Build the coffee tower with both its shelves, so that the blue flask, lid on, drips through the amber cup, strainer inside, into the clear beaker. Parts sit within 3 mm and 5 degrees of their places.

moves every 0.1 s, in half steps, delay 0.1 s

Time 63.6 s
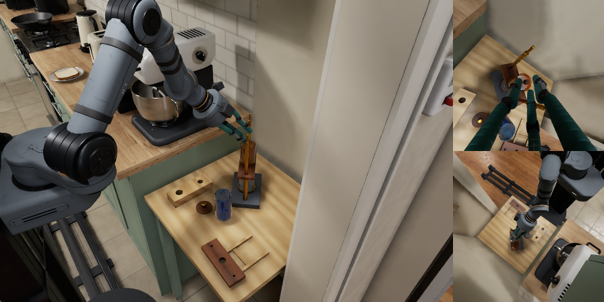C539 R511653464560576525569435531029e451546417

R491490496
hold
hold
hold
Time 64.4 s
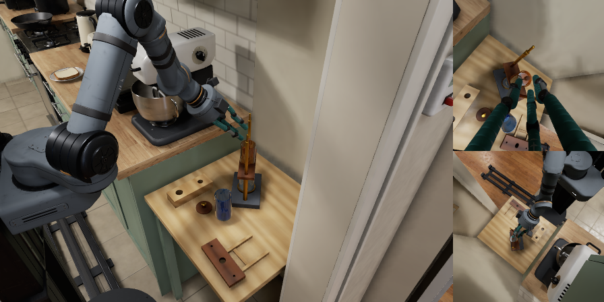C539 R507649462559577525570436532031e448542415

R448492457493496510540
R448514442489492513540
R450536427486492517540
R459552416487492518540
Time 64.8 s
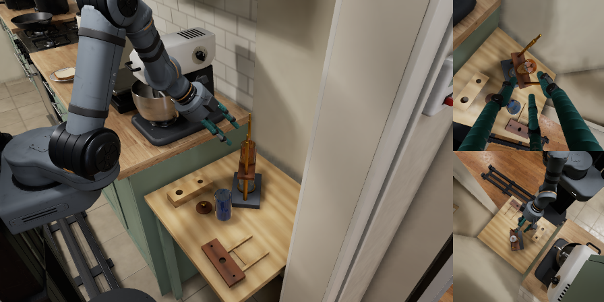C539 R498648454553581523572442537059e445537409

R469560413487492520538
R481562412489494520500
R489564412489496520500
R493566410489496520500
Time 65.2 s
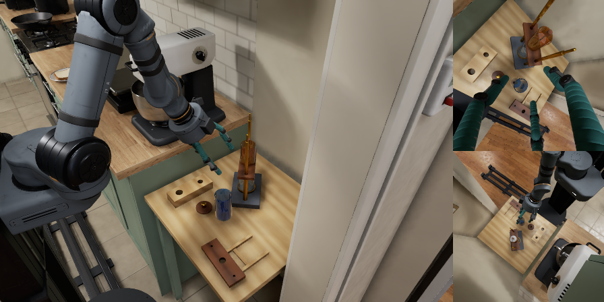C539 R491661433539591517578458547099e448541401

R498566413489496520500
R500564415489496520500
R504564413491496519500
R506566413492498521500
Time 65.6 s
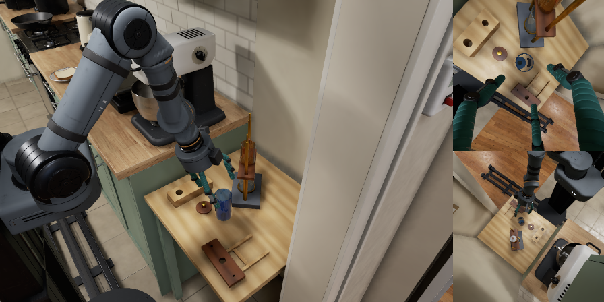C539 R490676414524596510581474552106e458550393

R506566413491498519500
R506566419491498519500
R506568426492498517500
R505566438494498514500
